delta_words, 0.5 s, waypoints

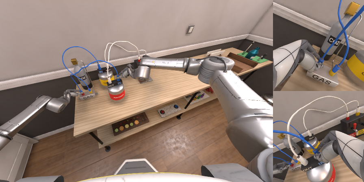R -135 432 556, -84 55 0, 4 6 100, 3, tips 16 36 134, 18 62 135, 7 49 67, -11 47 60. L -493 590 540, 49 56 67, 80 3 -60, 4, tips 16 -35 134, 18 -61 136, 7 -49 67, -11 -47 60. Base. Camera 665, 0 73 68, 100 0 0

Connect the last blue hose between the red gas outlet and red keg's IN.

R up 4 away 1 tipright 1 close 3t500499499i500501500m500501499r500500500 L left 1 up 3 away 1 tipaway 0 close 4t500500500i500499500m500500500r500500500 B500500500
